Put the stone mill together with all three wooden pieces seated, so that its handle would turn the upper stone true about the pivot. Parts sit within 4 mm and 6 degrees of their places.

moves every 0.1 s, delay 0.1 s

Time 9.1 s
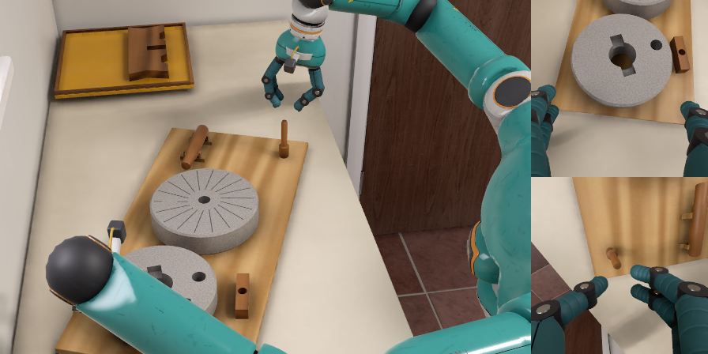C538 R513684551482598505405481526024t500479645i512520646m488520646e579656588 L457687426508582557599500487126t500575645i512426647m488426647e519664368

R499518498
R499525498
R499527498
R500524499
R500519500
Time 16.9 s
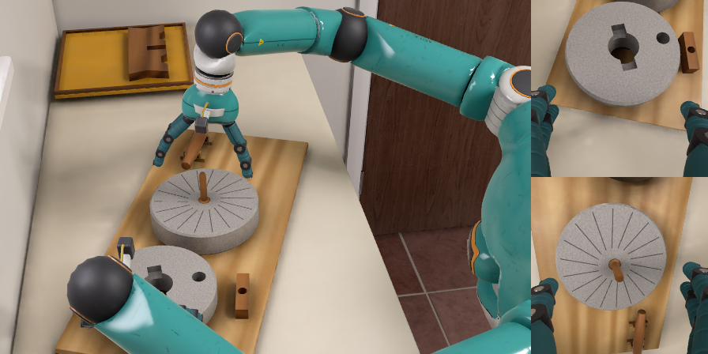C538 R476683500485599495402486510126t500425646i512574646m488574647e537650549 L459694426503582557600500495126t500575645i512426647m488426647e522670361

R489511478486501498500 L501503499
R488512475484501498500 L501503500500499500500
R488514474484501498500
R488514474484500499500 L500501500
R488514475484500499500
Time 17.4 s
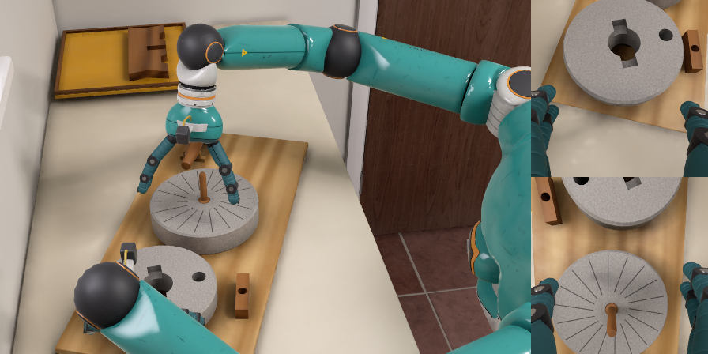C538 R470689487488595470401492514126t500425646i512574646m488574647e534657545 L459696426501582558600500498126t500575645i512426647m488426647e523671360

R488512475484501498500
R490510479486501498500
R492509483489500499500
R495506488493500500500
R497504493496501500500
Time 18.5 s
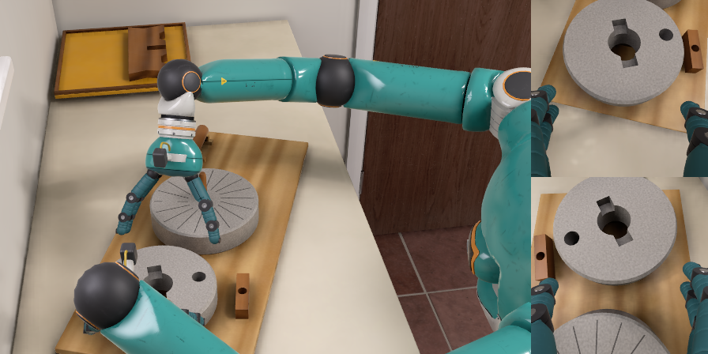C538 R463695473491582444401500516126t500425646i512574646m488574647e532668540 L459696425501582558600500498126t500575645i512426647m488426647e523671360

R499517496 L499518506
R498523492 L499523509
R498524490 L499524512
R499515488 L500516513
R499505488 L501506513
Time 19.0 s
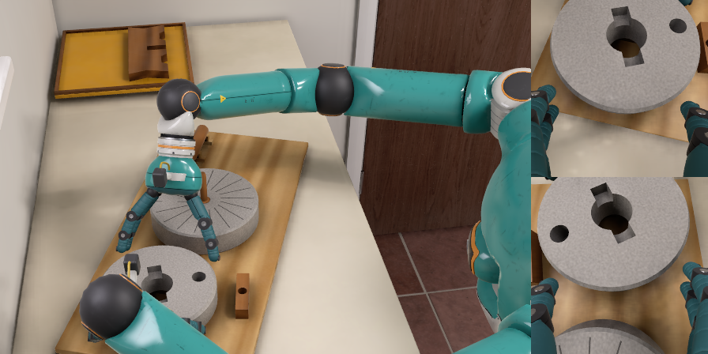C538 R462704470491582444401500516126t500425646i512574646m488574647e532672538 L459705429501582557600500498126t500575645i512426647m488426647e522675361

R499500488 L501500512
R499500488 L501500511
R499500490t500501500 L501500510
R499500491 L501499510t500497501
Rt500505502i500496503 Li500504502
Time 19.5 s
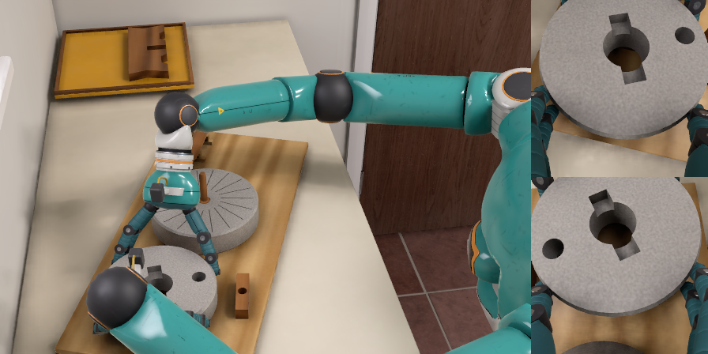C538 R462706465491582444401500516126t500421644i512577645m488574647e530672534 L459706435501582557600500498126t500579644i512423645m488426647e521676364

R500499494i500494503 L500499506t500494503i500506503
R500499495499500500500t500508503i500492503 Lt500492503i500508503
R500499495i500491503 Lt500491504i500509503
Rt500507503i500493503m500496500 Lt500493503i500507503m500504500
R500499494t500505503i500494503m500495500 Lt500495502i500505502m500505500
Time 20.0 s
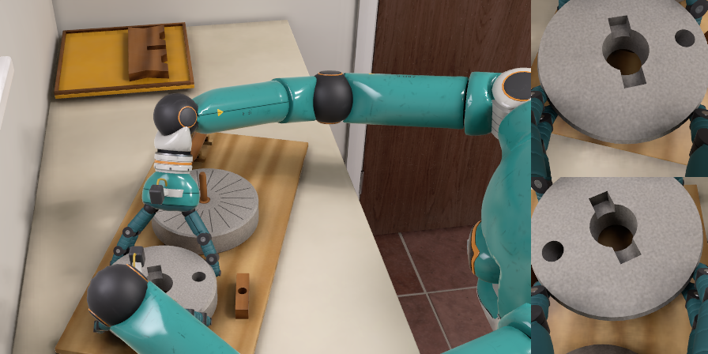C538 R462706464491582444401500516126t500420643i512579644m488572647e530672533 L459706435502582557600500497126t500580643i512421644m488428647e521676364

Rt500504502i500495502 L500499506m500505500
R500499493m500496499 L500499507m500504499
R500499492m500496500 L501499508t500494503m500500501
R500498491t500512505i500489505m500496502 L501498509t500480508i500516506m500510503
R500498491t500528508i500478507m500485504 L501498509t500465510i500528509m500522505
Rt500542510i500466509m500473505 Lt500453509i500538509m500532504
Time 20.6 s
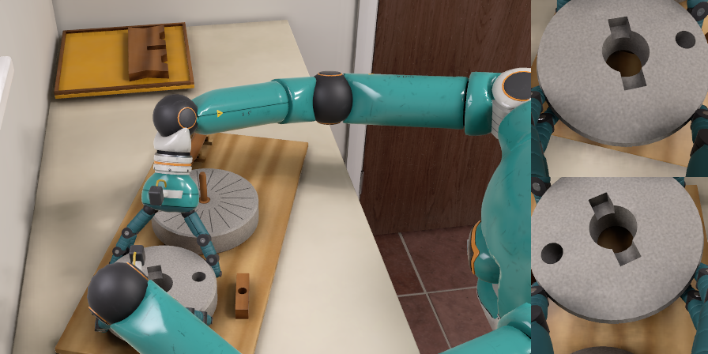C538 R462706464491583444401500516126t500419643i512580644m488569647e530672533 L459706436501582557600500497126t500581643i512421644m488431647e521676364

Rt500547509i500462509m500469504 Lm500532504
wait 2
R499499488 L500499512t500455508
R499498486 L500499514
R499495486 L501495515
R499490486 L501490515
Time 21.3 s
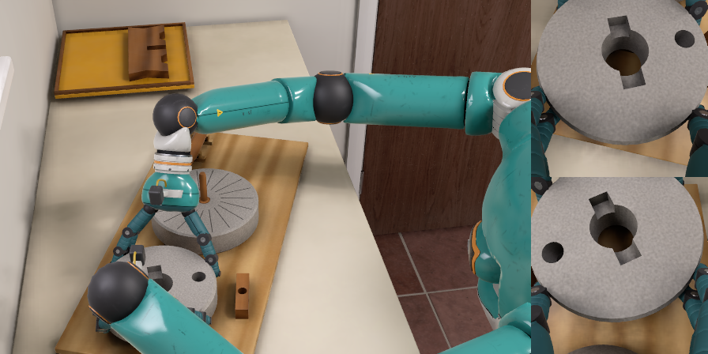C538 R462706464491583445401500516126t500421644i512579645m488567647e530672533 L460706436502583556600500497126t500579644i512421644m488432647e521676365

R500480487 L501480516
R502467488 L503468518
R504454491 L506455520
R506448494 L507448523
R507447500 L508448529
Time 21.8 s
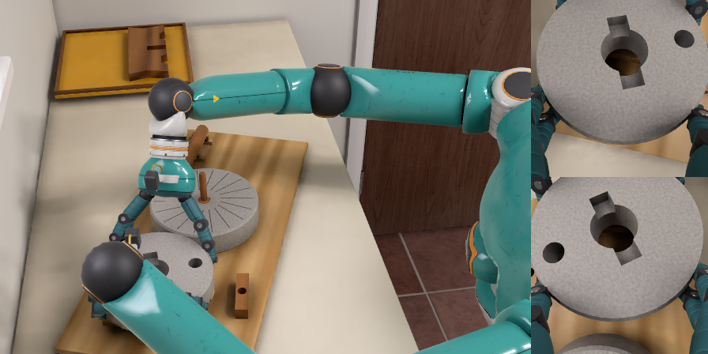C538 R461697465492583445401501516126t500422644i512579644m488567647e530667532 L459698437502583555600499498126t500578644i512421644m488432647e519671367

R508451507 L510452537
R511461518 L513462547
R514472527 L515473556
R515483532 L517483562
R516488534 L518489563
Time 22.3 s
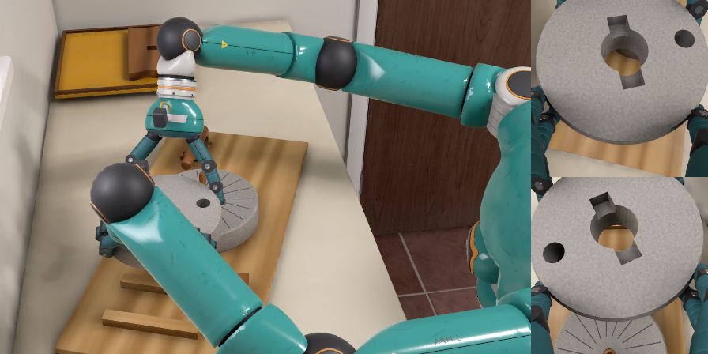C538 R465679479492583446401501516126t500422644i512579644m488567647e533658541 L463680451502583555600499497126t500578644i512421644m488432647e516662376

R516490534 L518491563
R516491534 L518491563
R516491533 L518491563
R515494531 L518494560
R512502521 L515502550
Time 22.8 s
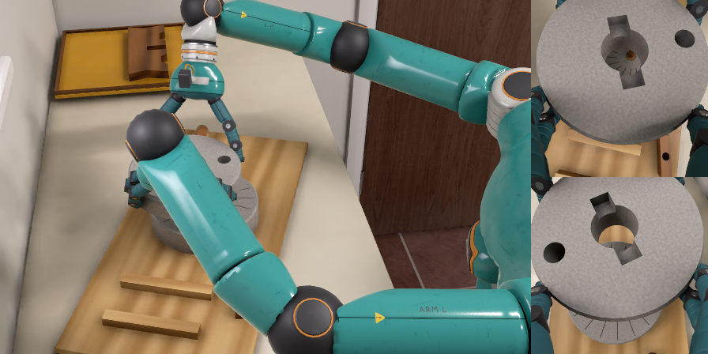C538 R472679506491584446401501517126t500422644i512579644m488567647e542660559 L470680477502584555600499497126t500578644i512421644m488433647e514661392

R509512509 L512511539
R505520497 L508519526
R503522488 L506522517
R502517484 L505518513
R502509484 L505509513
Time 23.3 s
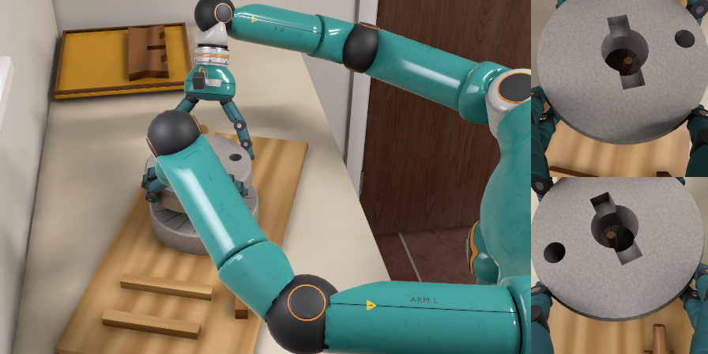C538 R476690517491584446401501517126t500422644i512579644m488567647e548666568 L473691489502584555600500497126t500578644i512421644m488433647e513666399

R502500485 L505499514
hold
hold
hold
R503494483496499502500 L506492512
R505497483 L508495512502499501500
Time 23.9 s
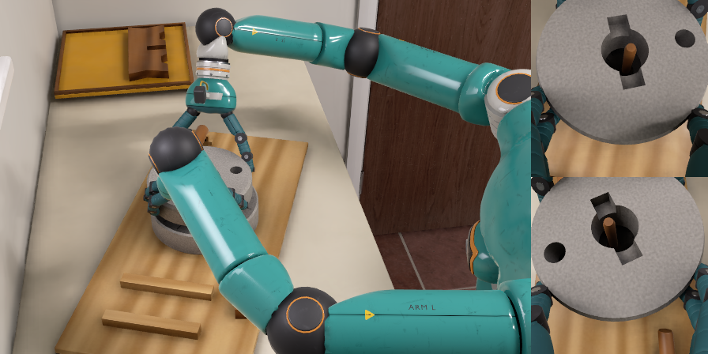C538 R476695517491584446401501517126t500422644i512579644m488567647e549669568 L473696489502583555600499497126t500578644i512421644m488433647e514669398

R505499483496499502500 L508497512
R504498483 L507497513
R503498484 L506497513
R502497484 L505497513503498501500
R501496484 L505496513
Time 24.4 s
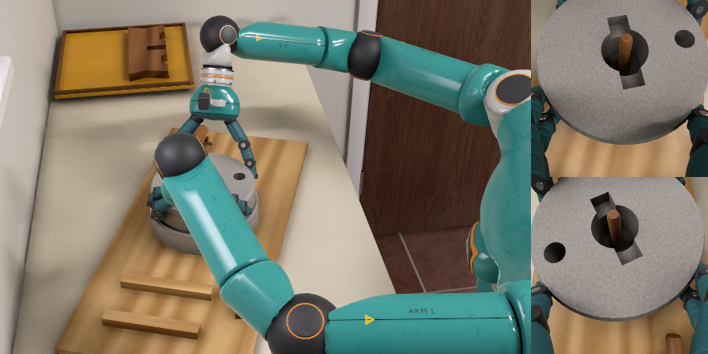C538 R477698517491583445402501517126t500422644i512579644m488567647e551671570 L474699489502584554600500496126t500578644i512421644m488433647e514671397

R501497484 L505496513
R501498484 L504497514
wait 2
R501497486t500522507i500482507m500485504 L504497512t500478507i500518506m500515503
R502497488t500499500i500500501m500500501 L504496509t500501500i500500501m500500501
R502497492i500499500m500501500 L504496505i500501500m500499500
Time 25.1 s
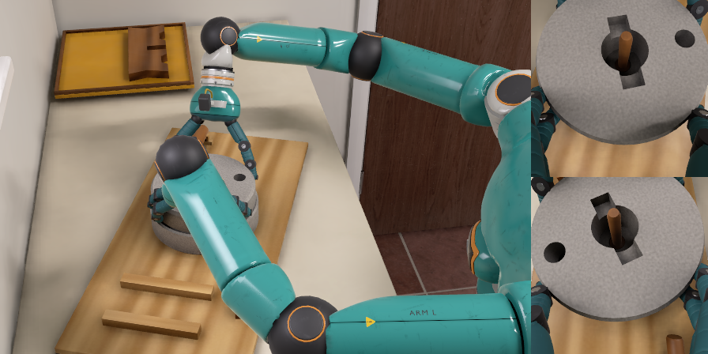C538 R477699517491582444401500517126t500422644i512580644m488568647e551671570 L474699489502584555600500497126t500579644i512421644m488432647e514671396

R502497497i500498501 L503496501t500499500i500501500
R502498504 L502497494i500503501
R502497509t500502501 L500497488t500498501
R503495515i500496502m500497501 L497498479i500503502
R502491517m500499500 L494498470t500499501i500503501m500497500
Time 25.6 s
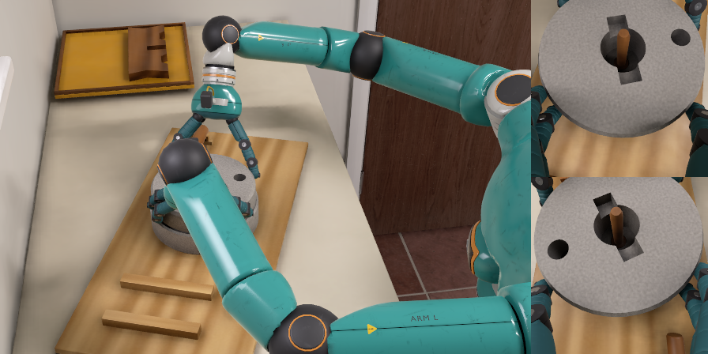C538 R478698518490581442401500516126t500421644i512581644m488570647e552672571 L475698486501583556600501498126t500579643i512420644m488431647e514672393

R501476511t500502500i500497501m500504500 L488495459t500497501i500504502m500496500
R500462504t500503501i500496502 L484492451m500496500
R500462500 L481491446t500497501i500503501
R500471499i500497501m500501500e496482496 L481490446i500502501
R500484499 L481490447
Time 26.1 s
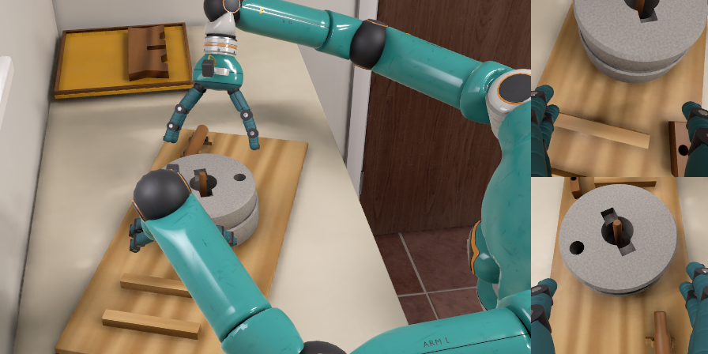C538 R478684523490581442401499516126t500424645i512576646m488574647e552665571 L468695464500582557600501498126t500576645i512424646m488426647e516671378

L481491447
L481490446
L482490448
L484492456
L488494466
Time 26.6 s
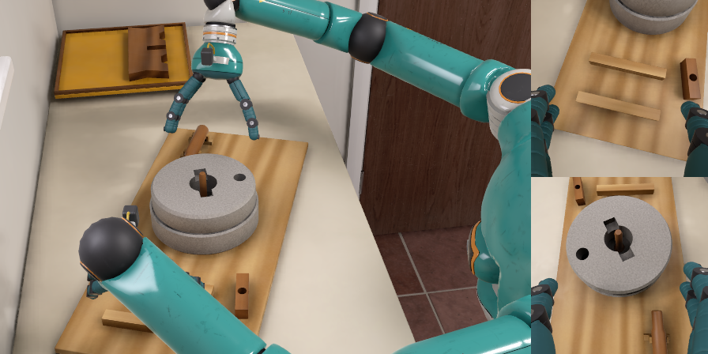C538 R478680523490581442401500516126t500424645i512574646m488574647e551662571 L458690435501582557600501498126t500575645i512425647m488426647e519667367

L493497481
hold
L500500500
hold
R500499499t500505500i500495500m500496500
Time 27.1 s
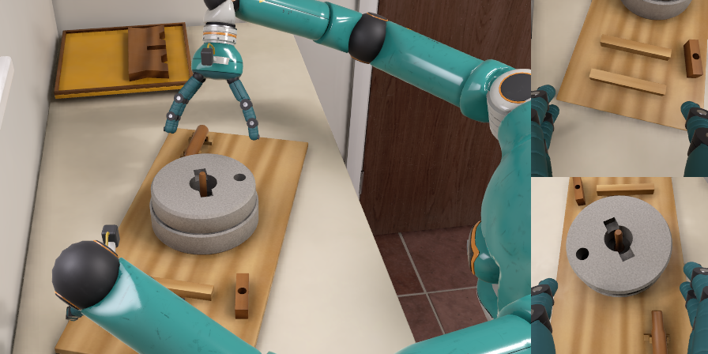C538 R478681523490581442401500516126t500424645i512574646m488574647e551662571 L454688426501582557600500498126t500575645i512425647m488426647e520665365

R501499493502499500500t500513500i500487500m500488500
R503498484504499501500i500488500
R506497470507499501500t500510500i500489500m500490500
R509497458510499501500t500507500i500489500m500490500
R510499450512498502500t500506500i500488500m500489500
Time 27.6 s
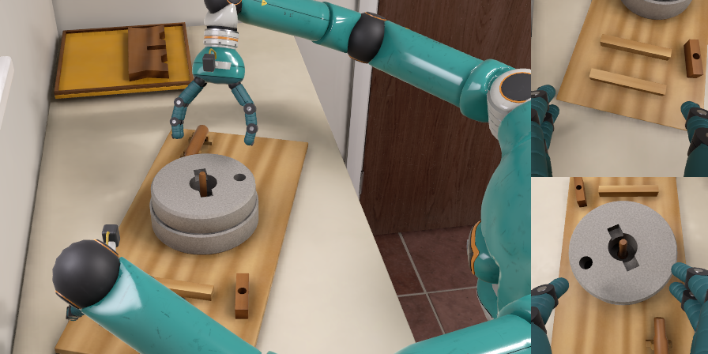C538 R480680516490584447401498515107t500437646i512561647m488561647e550661569 L454688426501583556600501498126t500575645i512425647m488426647e520665365

R510503448513498502500t500505500i500489500m500490500
R511506448513498502500t500506500i500489500m500490500
R511509448513497502500t500507500i500488500m500489500
R511512449513497501500t500508500i500488500m500489500
R511514449513498501500t500509500i500488500m500489500
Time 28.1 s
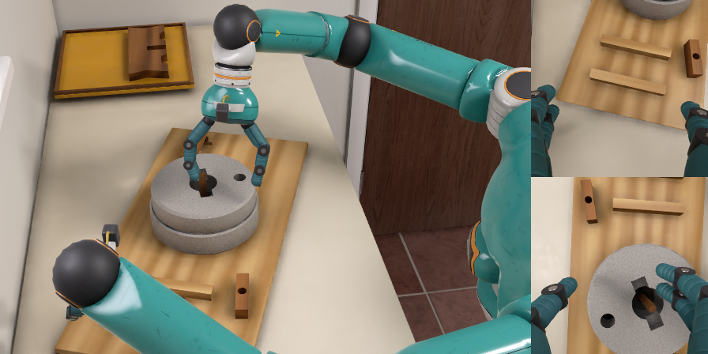C538 R486683489489594468401492510081t500447646i512544647m488546647e540657556 L454688426501583556600501498126t500575645i512425647m488426647e520665365

R510516450513498502500t500509500i500488500m500488500
R510518451512498502500t500509500i500488500m500488500
R510520454512498502500t500509500i500495500m500489500
R509520459511498502500t500511500i500495500m500494500
R507516469508498501500t500512500m500496500
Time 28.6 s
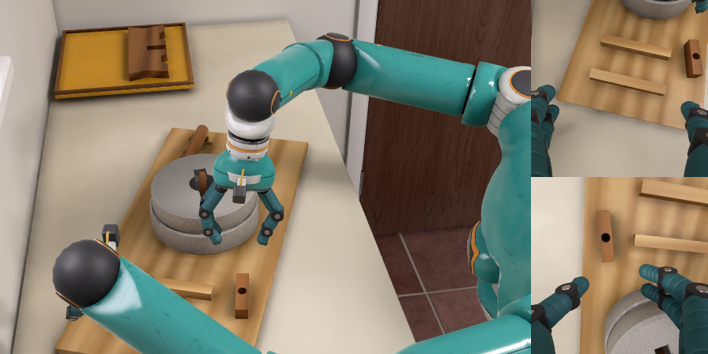C538 R491692463487599491401487503051t500460646i512528647m488529647e530655532 L454688426501583556600501498126t500575645i512425647m488426647e520665365

R504510481505499501500t500502499m500498499
R502505492t500508498i500492498m500492498
R501502497501500500500t500504500i500499500m500499500
Rt500509499i500494499m500494499
R500500500t500518495i500489497m500489497
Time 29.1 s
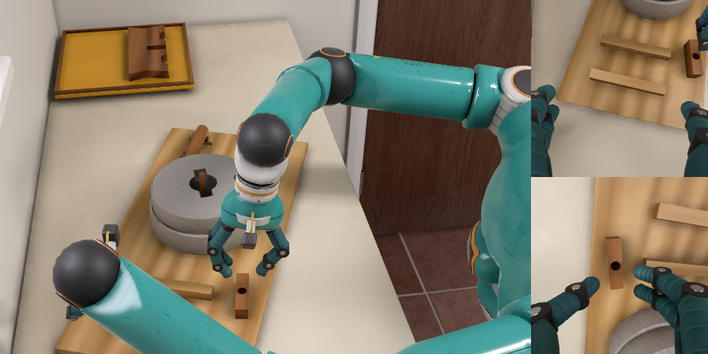C538 R493697453486599500401486501033t500472645i512522646m488522646e528655521 L454688426501583556600501498126t500575645i512425647m488426647e520665365

Rt500501500i500503500m500503500
R500507500m500506501
R500515500t500491503i500509502
R499522500 L500500500
R499525500
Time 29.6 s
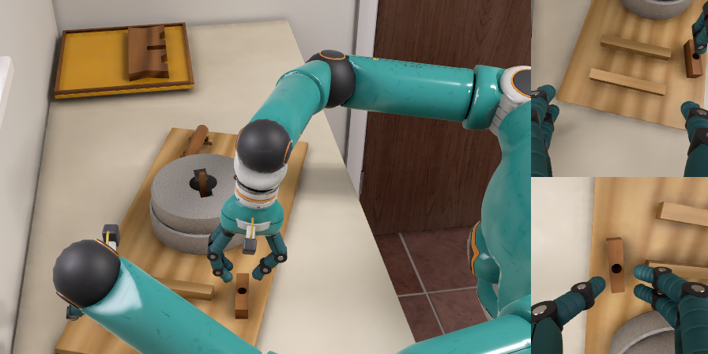C538 R493700453486599500401486500031t500476645i512523646m488523646e528656521 L454688426501583556600501498126t500575645i512425647m488426647e520665365

R500523500
R500517500
R500509500
hold
hold
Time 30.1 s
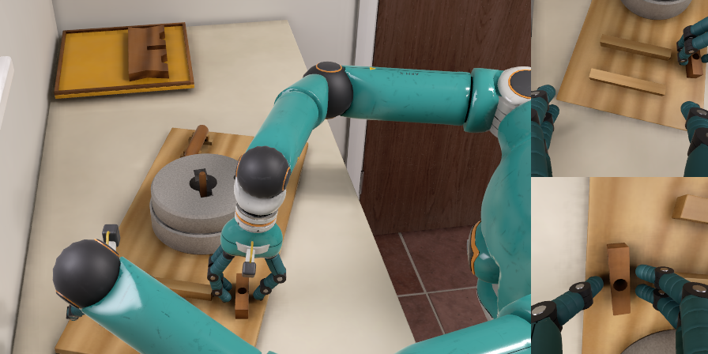C538 R493710453486599500401486500034t500474645i512525647m488525646e528662522 L454688426501583556600501498126t500575645i512425647m488426647e520665365

hold
Rt500508500i500492500m500492500
Rt500502500i500499500m500499500
Rt500505499i500496499m500496499
Rt500505500i500495500m500495500
Rt500505500i500495500m500496500
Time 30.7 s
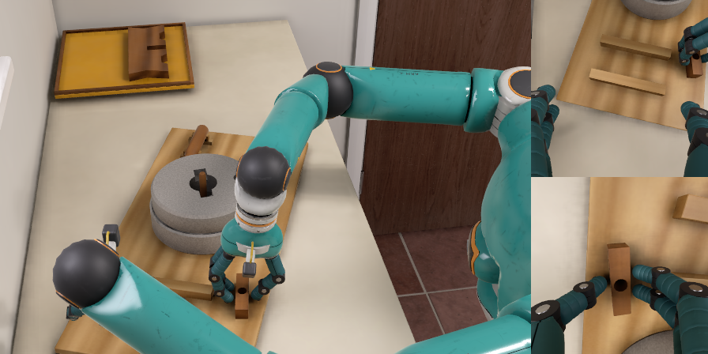C538 R493710453486599500401486501025t500479645i512521646m488521646e528662522 L454688426501583556600501498126t500575645i512425647m488426647e520665365

Rt500504500m500496500
Rt500504500i500495500m500496500
Rt500501500i500499500m500501500
Rt500504498i500497499m500498499
Rt500508497i500494498m500494498
Rt500511496i500492497m500492497
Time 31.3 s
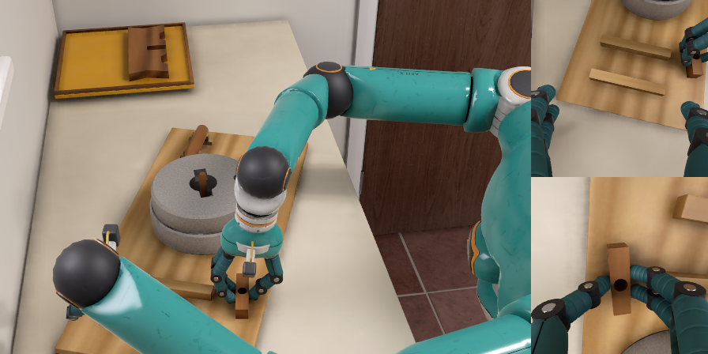C538 R493710453486599500401486501017t500483645i512517647m488518646e528662522 L454688426501583556600501498126t500575645i512425647m488426647e520665365

Rt500510496
R500495500t500510496i500491497m500492497
R500487500m500492498
R497474506500498500500
R494460515500496500500i500492497
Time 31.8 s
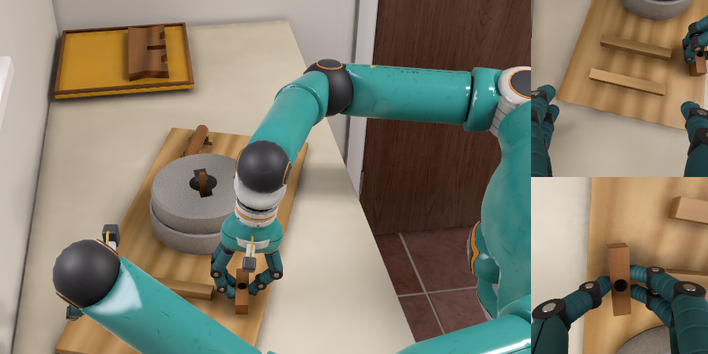C538 R493707453486599500401486500015t500484645i512516646m488517646e528661522 L454688426501583556600501498126t500575645i512425647m488426647e520665365

R491453525500495500500
R489454533500494500500
R486462540500494499500e510472526
R483472547500494499500e512477529
R481481552500494499500e511487529
